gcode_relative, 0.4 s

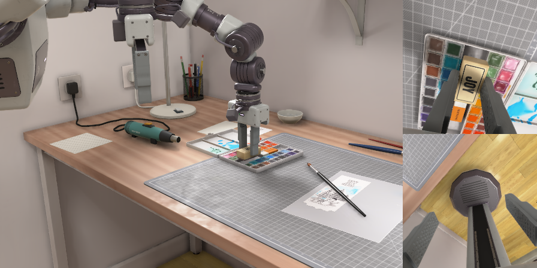R 308 -17 295, 0 0 -100, 0 -100 0, 104. L 595 279 30, 1 0 -100, -50 87 0, 31. Camera 258 -948 511, 16 93 -32, 98 -18 -3

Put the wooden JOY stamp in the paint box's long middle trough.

T2 G91 G1 X0.1 Y-0.4 Z-7.9 A-0.3 B0.5 C0.0 S27.2
